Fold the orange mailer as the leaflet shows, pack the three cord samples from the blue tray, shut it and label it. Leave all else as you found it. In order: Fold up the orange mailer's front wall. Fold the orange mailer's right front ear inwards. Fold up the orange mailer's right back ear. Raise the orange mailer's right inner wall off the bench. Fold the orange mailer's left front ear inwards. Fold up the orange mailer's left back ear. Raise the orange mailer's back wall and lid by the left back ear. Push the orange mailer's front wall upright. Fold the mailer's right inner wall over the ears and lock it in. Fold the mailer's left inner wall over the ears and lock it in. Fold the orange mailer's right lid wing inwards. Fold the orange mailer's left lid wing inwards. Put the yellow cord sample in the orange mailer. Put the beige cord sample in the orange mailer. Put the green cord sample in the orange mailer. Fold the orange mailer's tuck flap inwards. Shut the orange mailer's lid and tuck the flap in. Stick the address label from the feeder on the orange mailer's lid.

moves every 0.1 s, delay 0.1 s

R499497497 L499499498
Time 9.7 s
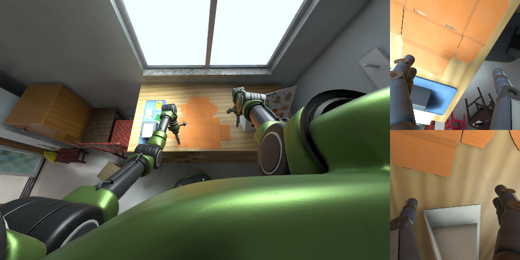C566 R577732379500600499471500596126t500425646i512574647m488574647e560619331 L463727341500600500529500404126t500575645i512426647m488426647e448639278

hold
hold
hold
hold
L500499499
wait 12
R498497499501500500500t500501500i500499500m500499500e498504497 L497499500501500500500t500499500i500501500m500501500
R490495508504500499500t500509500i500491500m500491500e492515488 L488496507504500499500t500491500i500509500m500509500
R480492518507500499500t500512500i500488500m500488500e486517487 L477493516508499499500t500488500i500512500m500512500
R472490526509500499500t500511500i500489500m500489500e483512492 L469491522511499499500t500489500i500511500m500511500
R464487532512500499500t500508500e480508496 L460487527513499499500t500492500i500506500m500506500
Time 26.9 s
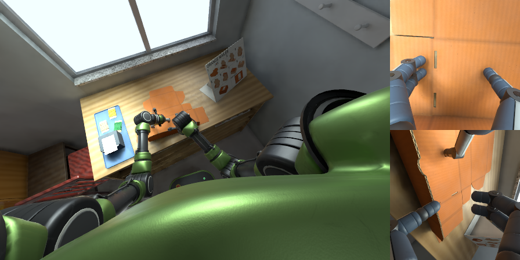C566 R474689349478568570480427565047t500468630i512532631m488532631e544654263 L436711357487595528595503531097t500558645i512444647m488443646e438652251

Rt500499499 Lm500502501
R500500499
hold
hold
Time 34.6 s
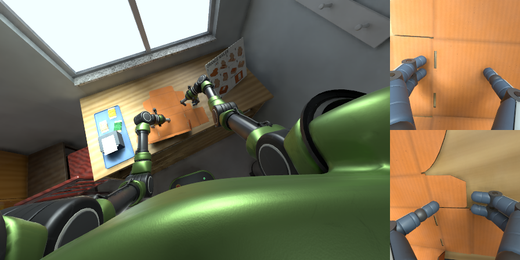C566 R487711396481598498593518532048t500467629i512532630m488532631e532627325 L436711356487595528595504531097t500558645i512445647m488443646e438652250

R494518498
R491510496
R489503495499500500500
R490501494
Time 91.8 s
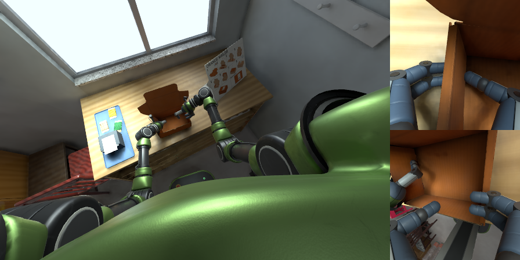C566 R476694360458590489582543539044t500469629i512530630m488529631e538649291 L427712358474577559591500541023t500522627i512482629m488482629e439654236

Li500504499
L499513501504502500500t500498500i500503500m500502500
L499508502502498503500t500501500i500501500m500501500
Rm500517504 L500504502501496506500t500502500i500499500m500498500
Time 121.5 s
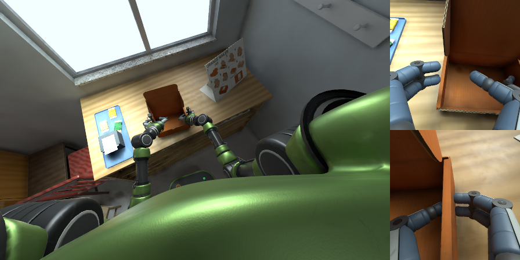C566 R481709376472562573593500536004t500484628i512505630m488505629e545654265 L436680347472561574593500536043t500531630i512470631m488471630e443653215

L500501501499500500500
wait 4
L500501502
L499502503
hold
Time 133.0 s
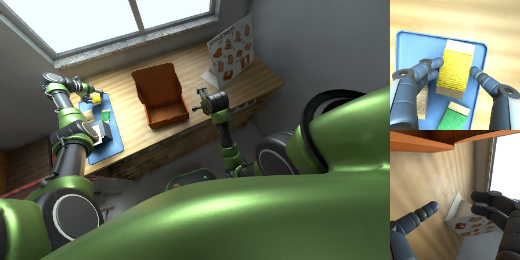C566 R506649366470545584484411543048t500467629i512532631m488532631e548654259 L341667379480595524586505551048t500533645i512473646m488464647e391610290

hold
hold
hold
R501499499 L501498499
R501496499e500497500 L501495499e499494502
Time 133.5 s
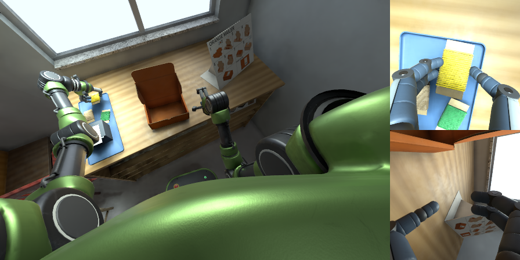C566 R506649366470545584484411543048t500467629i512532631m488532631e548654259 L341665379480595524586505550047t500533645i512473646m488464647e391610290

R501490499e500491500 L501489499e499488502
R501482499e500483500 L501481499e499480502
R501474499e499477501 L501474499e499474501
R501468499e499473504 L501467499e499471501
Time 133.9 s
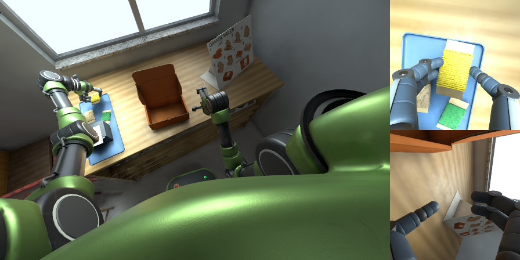C566 R506648366470545584484411542048t500467629i512532631m488532631e548653259 L341665379480595524586505550047t500533645i512473646m488464647e391609289

R501467499e498472504 L501466499e499470501
R501468500e499472504 L501466499e499470501
R501470500e499472502 L501469499e500470501
R501472500e500472501 L501471499e500470501
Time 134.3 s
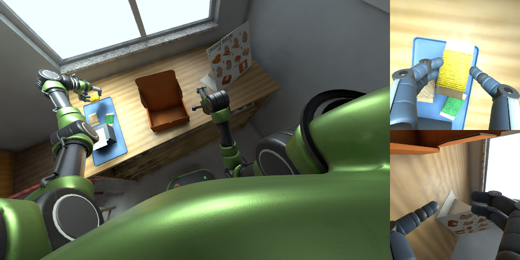C566 R506647366470545584484411542048t500467629i512532631m488532631e547653260 L341663379480595524586505551047t500533645i512473646m488464647e391609290

R501473499e500472500 L501472499e500470501
R501472499e500472500 L501471499e500470501
R501471499e500472500 L501470499e500470501
R501472499e500472500 L502471499e500470501
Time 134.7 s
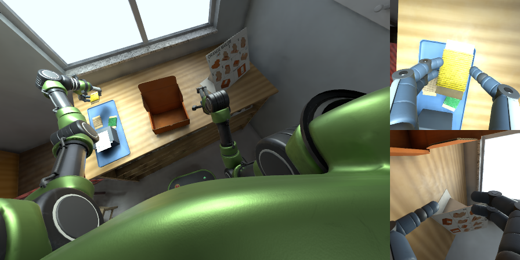C566 R506647366470545584484411543048t500467629i512532631m488532631e547653260 L341663379480595524586505551047t500533645i512473646m488464647e391609289

R501472499e500472500 L502471499e500470501
R501473499e500472500 L502472499e500470502
R501476499e501472498 L501475499e499469502
R501482499e501477497 L501481499e499474502
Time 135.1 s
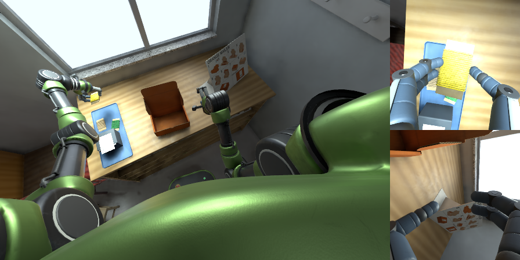C566 R506647366470545584484411543048t500467629i512532631m488532631e548653260 L341664379480595524586505551047t500533645i512473646m488464647e391609289

hold
hold
hold
hold
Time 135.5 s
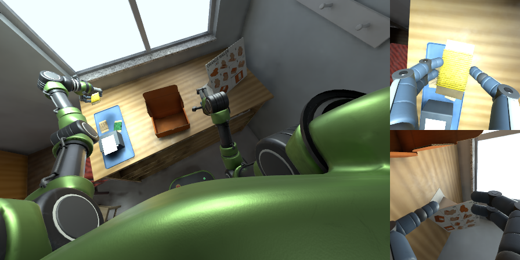C566 R506649366470545584484411543048t500467629i512532631m488532631e548654259 L341665379480595524586505550047t500533645i512473646m488464647e391610290

L520502490501501500500
L540506479502502501500
L560511469503504501500
L569512465504504501500
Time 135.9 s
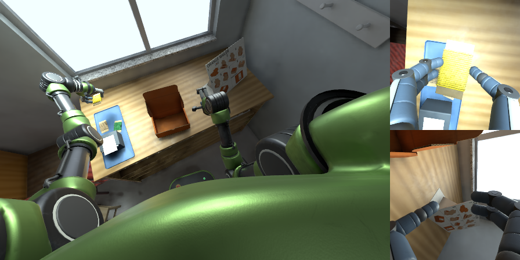C566 R506649366470545584484411543048t500467629i512532631m488532631e548654259 L348667376480595526587505549047t500533645i512473646m488464647e399623283

L573513463504504500500i500506499
L574514462504504500500
L573515460504505500500
L571516457504505501500
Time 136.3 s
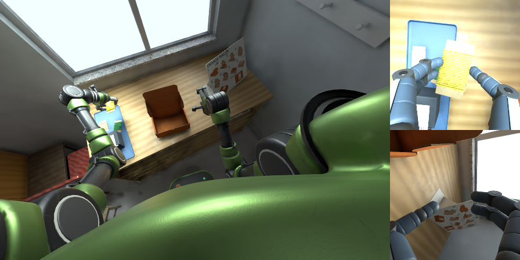C566 R506649366470545584484411543048t500467629i512532631m488532631e548654259 L368670366481593530589503546047t500533645i512473646m488464647e411638272

L569516454504505501500
L568516452505505500500
L566516450505505500500
L565517449505505500500
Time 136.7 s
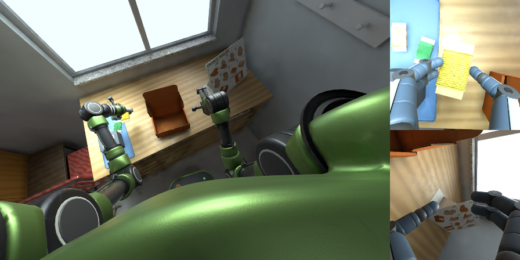C566 R506649366470545584484411543048t500467629i512532631m488532631e548654259 L391676351481591536591502541047t500533645i512473646m488464647e427650253

L565517451504506500500
L565516454504505500500
L568512471503504500500
L571508494
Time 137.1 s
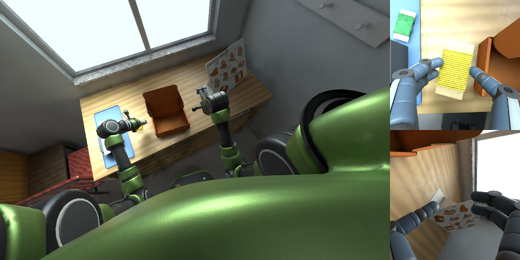C566 R506649366470545584484411543048t500467629i512532631m488532631e547654260 L412682336483589542593501536047t500533645i512473646m488464647e441654230

L572504519
L572503535500501499500
L570505543499501499500
L568509546497501498500
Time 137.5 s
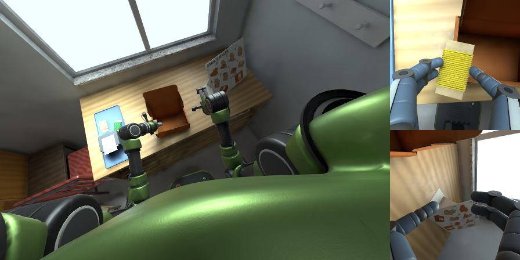C566 R506649367470545584484411543048t500467629i512532631m488532631e547654260 L435684338484589543594501534047t500533645i512473646m488464647e442654225

L566514548495500498500
L565518549494500497500
L551527542492500496500
L530537529488500495500
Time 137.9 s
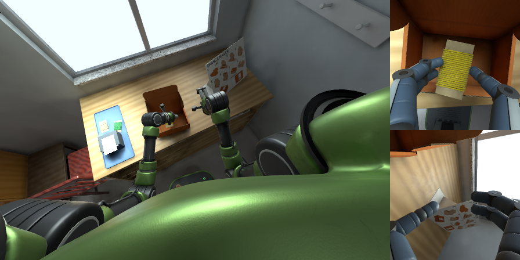C566 R506649366470545584484411543048t500467629i512532631m488532631e547654259 L460689355486591538594501534047t500533645i512473646m488464647e443653245

L510546516487500494500
L500548508487500494500
L498541503490500495500
L499528501493500497500
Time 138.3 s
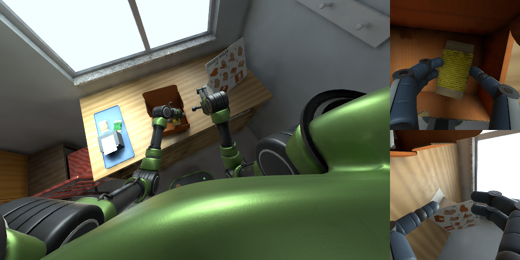C566 R506649366470545584484411543048t500467629i512532631m488532631e547654259 L465704361491597524594500534047t500533645i512473646m488464647e444650256

L499516500
L499507500498500499500
hold
L499505499
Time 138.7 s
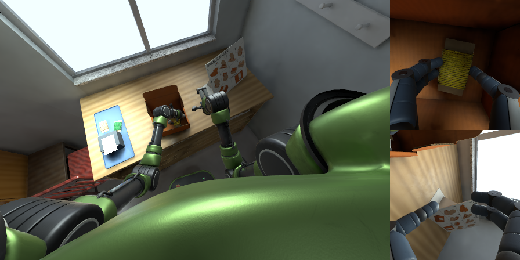C566 R506649366470545584484411542048t500467629i512532631m488532631e547654260 L465709362493598520594500534047t500533645i512472646m488465646e444649259

hold
hold
Lt500494498i500504500m500505499
Lt500498500i500501500m500501500
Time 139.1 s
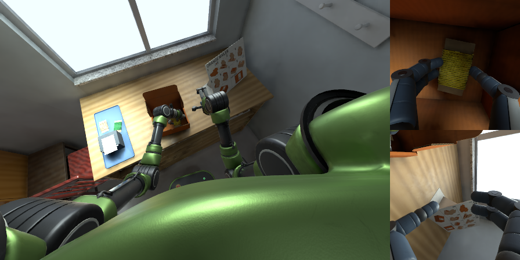C566 R506649367470545584484411543048t500467629i512532631m488532631e547654260 L465709362493598520594500534047t500533645i512472646m488465646e444649259

Lt500501500i500499500m500499500
Lt500502500i500497500m500497500
Lt500503500i500496501m500496500
Lt500504500i500493501m500495500
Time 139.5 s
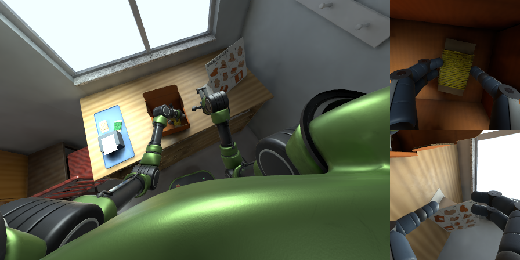C566 R506649367470545584484411543048t500467629i512532631m488532631e547654260 L465709362493598520594500534051t500535645i512472644m488463646e444649259

Lt500508500i500485502m500495500
Lt500509500i500484502m500498500
Lt500508500i500486502
Lt500505500i500495501
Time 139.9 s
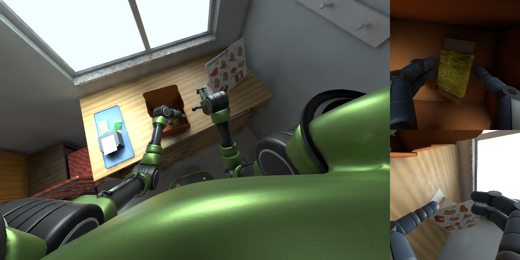C566 R506649366470545584484411543048t500467629i512532631m488532631e547654259 L465710361493598519594500534066t500542645i512458646m488459646e444649258

Li500501500
Lt500497500i500504500m500502501
L500495499501500501500t500492499i500506499m500505500
L500478498505500502500t500488499i500507500m500507500
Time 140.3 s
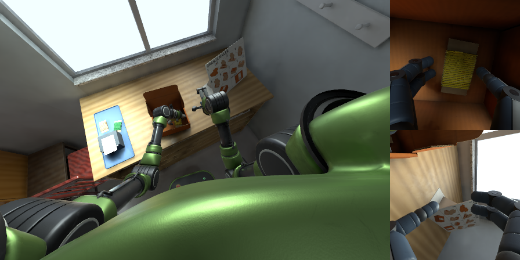C566 R506649366470545584484411543048t500467629i512532631m488532631e547654259 L465710361493598520594500534066t500543645i512458647m488461647e444649258

L501459496510500504500t500498500i500502500m500499500
L503443490515500505500t500503500i500499500m500496500
L500440483517500506500t500506501
L479452472514500505500
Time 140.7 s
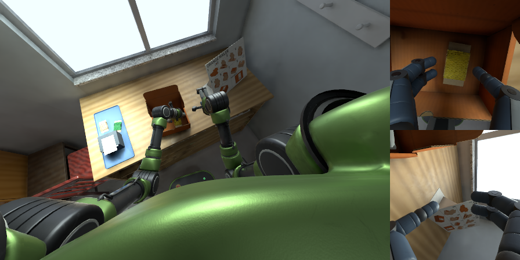C566 R506649366470545584484411543048t500467629i512532631m488532631e547654259 L465695359488594533594500534063t500541645i512460647m488460646e444652249

L454468463510500504500
L436480456506500502500
L429486453504500502500
L429489450504500502500
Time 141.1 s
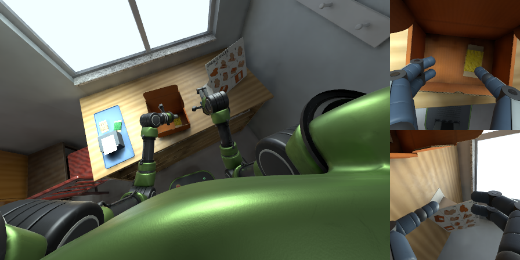C566 R506649366470545584484411543048t500467629i512532631m488532631e547654259 L451686349486590541594499534066t500543646i512459646m488459646e442654237

L429492453
L425497470501498501500
L420501491499497501500
L416503507498496501500
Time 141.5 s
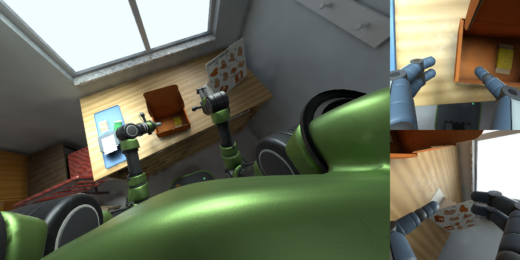C566 R506649367470545584484411542048t500467629i512532631m488532631e547654260 L427684336485588544594499534066t500543646i512459646m488459646e442654224

L413504513498496501500
L412504514498496501500
L413503513498496501500
L414502513497496501500
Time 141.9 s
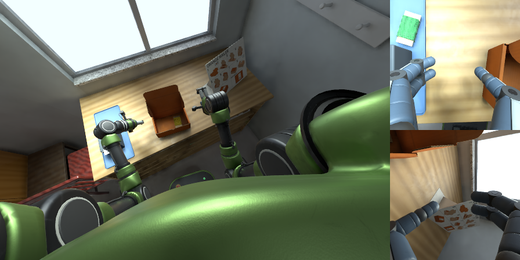C566 R506649366470545584484411543048t500467629i512532631m488532631e547654259 L399685340483589541593500538066t500543646i512459646m488459646e437654236

L414503513497496501500
L415508513
L415512513498497502500
L416516513498496502500
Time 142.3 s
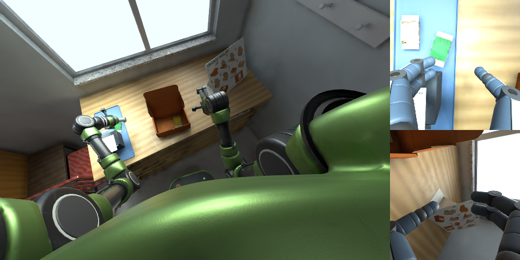C566 R506649366470545584484411543048t500467629i512532631m488532631e548654259 L367688345481590538591502542066t500543646i512459646m488459646e419648253

L418518513498496502500
L424523512498496501500
L431526511498497501500
L451522507
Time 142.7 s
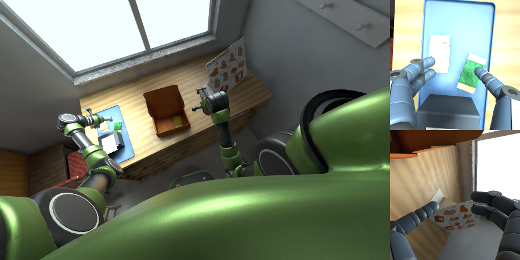C566 R506649366470545584484411543048t500467629i512532631m488532631e548654259 L340696350478591535589504545066t500543646i512459646m488459646e401637265

L473512503
L491504500500499501500
hold
hold
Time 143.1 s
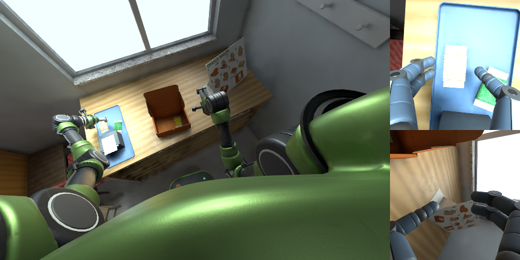C566 R506649366470545584484411543048t500467629i512532631m488532631e548654259 L333699350477591534589505546066t500543646i512459646m488459646e395631268

hold
hold
hold
L502499501
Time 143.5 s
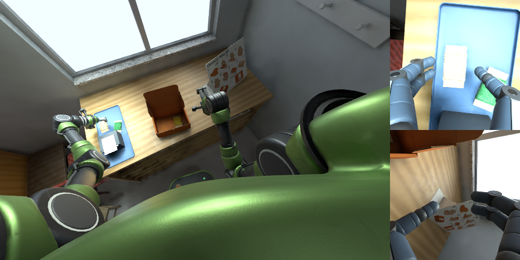C566 R506649366470545584484411543048t500467629i512532631m488532631e548654259 L333699351477591534588505546066t500543646i512459646m488459646e395631268

hold
hold
hold
hold
L501507500495493497500
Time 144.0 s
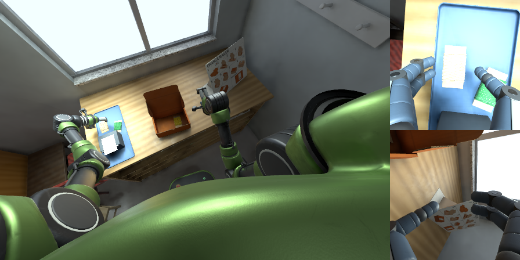C566 R506649366470545584484411543048t500467629i512532631m488532631e548654259 L334699351477591534588505546066t500543646i512459646m488459646e395631268

L502516500491488495500
L502523500491488495500
L503525499
L504518501
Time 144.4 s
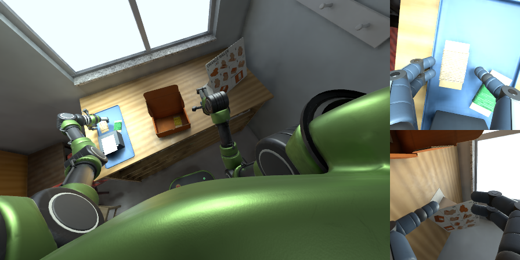C566 R506649366470545584484411543048t500467629i512532631m488532631e548654259 L334705351478595524583505555066t500543646i512459646m488459646e394628271

L506511502
L505507502
L504507501
hold
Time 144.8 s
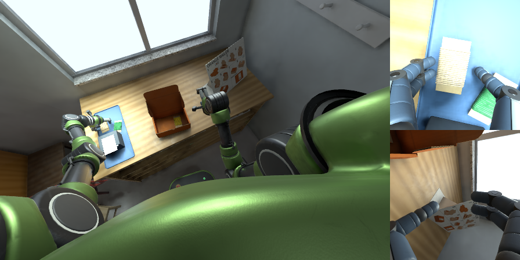C566 R506649366470545584484411543048t500467629i512532631m488532631e548654259 L335710352479595523583505556066t500543646i512459646m488459646e392626274

hold
L501501499
hold
hold
Lt500495500i500505500m500505500
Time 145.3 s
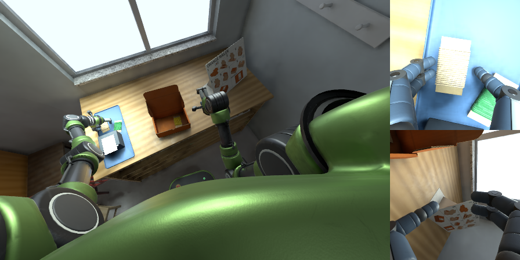C566 R506649366470545584484411543048t500467629i512532631m488532631e548654259 L335710352479595523583505556066t500542646i512459646m488459646e392625274

hold
Li500505500m500505500
Lt500495500i500505500m500505500
L500501498t500495500i500505500m500505500
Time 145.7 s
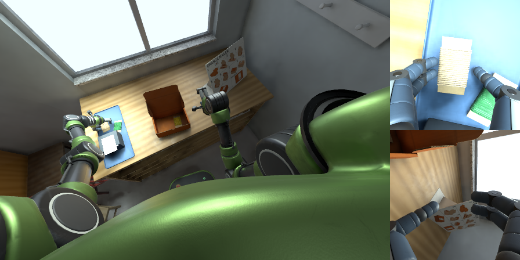C566 R506649366470545584484411543048t500467629i512532631m488532631e548654259 L335710352479595523583504556060t500540646i512464647m488463646e391625274

Lt500495500i500505500m500505500
Lt500495500i500505500m500505500
Lt500495500i500505500m500505500
Lt500495500i500505500m500505500
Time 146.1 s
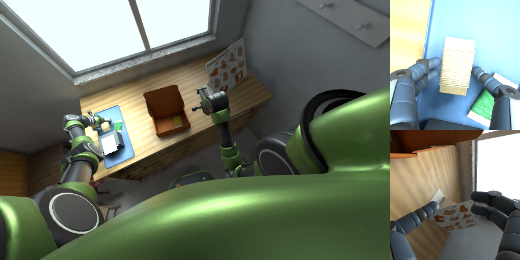C566 R506649366470545584484411543048t500467629i512532631m488532631e548654259 L335710352479595523583505556053t500538646i512469647m488466647e392625274

Lt500499500i500500499m500505500
Li500499500m500505500
Lm500505500
Lm500501500
Lt500495499i500503499m500503499
Lt500491499i500506499m500505499
Lt500490499i500507499m500507499
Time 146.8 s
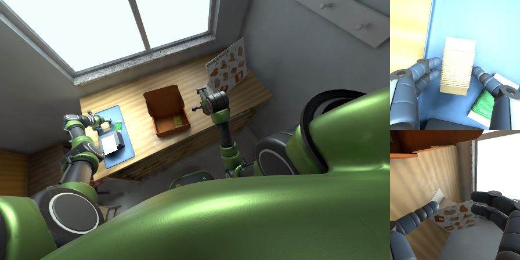C566 R506649366470545584484411543048t500467629i512532631m488532631e548654259 L335710352479595523583505556052t500537645i512469646m488468647e392625274

Lt500491499m500508499
Li500507499m500509499
Lt500491499
hold
L501499498
L501495498
L501485499
L501471499
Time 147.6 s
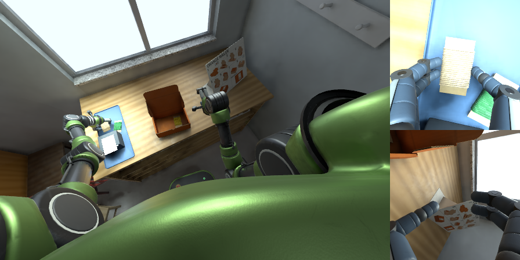C566 R506649366470545584484411543048t500467629i512532631m488532631e548654259 L335710352479595523583505556049t500536645i512471646m488469647e393626273

L502467499
L502475499t500491499m500511498
hold
hold
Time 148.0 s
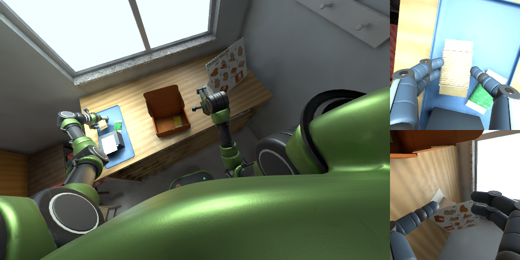C566 R506649366470545584484411543048t500467629i512532631m488532631e548654259 L335702352478595523583505556047t500535645i512474646m488468647e395629271

hold
hold
L501473499
L504450498
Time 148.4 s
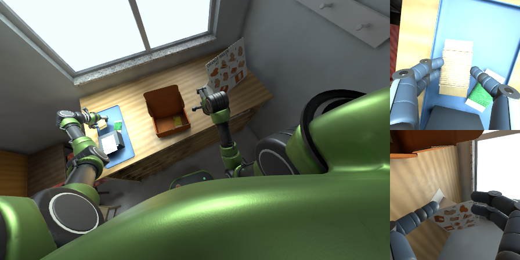C566 R506649366470545584484411543048t500467629i512532631m488532631e548654259 L335701352479595523583505556047t500535646i512474646m488468647e395630271

L518445496501501500500
L536459492502503500500
L556479489503504500500
L569493487503505501500
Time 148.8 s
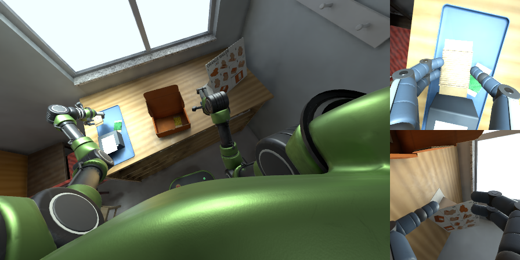C566 R506649366470545584484411543048t500467629i512532631m488532631e548654259 L340686351479595524583505555047t500535646i512474646m488468647e400634268

L577502486504506501500
L579504485504506501500
L579504483504507500500
L579503482504507500500
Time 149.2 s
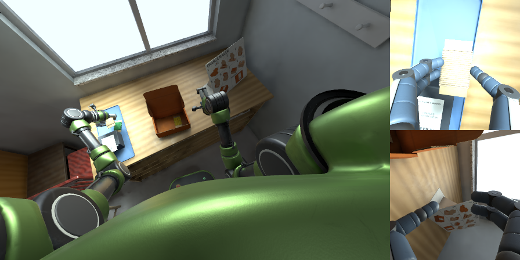C566 R506649366470545584484411543048t500467629i512532631m488532631e548654259 L366685346479593530587504550047t500535646i512474646m488468647e420648254

L578500479505507500500
L577498476505507500500
L576496474505508501500
L576495474505508501500
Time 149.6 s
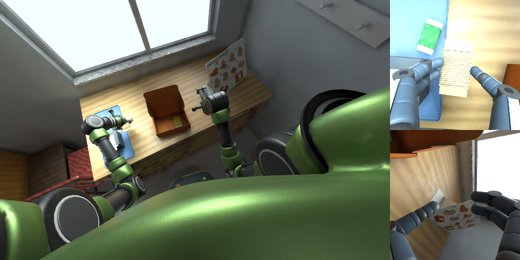C566 R506649366470545584484411543048t500467629i512532631m488532631e548654259 L392686340481591536590502543047t500535646i512474646m488468647e434653239

L576495474505508501500
L575495478505507500500
L575496493
L573498511502503499500
